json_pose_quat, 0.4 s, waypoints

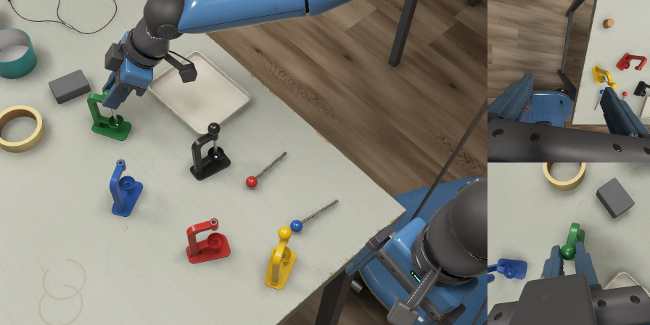R 551 -611 110, 41 -34 -85, -64 -77 -1, 20. L 576 -3 296, 18 -20 -96, -8 -98 19, 94. Camera 899 84 1076, -37 -38 -85, -71 70 -1
{"right": {"position": [0.551, -0.611, 0.110], "rotation": [0.090, 0.902, -0.330, 0.262], "gripper": 0.020}, "left": {"position": [0.576, -0.003, 0.296], "rotation": [0.097, 0.991, -0.029, 0.093], "gripper": 0.094}}

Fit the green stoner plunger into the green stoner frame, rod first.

{"right": {"rotation": [0.090, 0.903, -0.330, 0.262], "gripper": 0.046}, "left": {"position": [0.576, -0.004, 0.296]}}
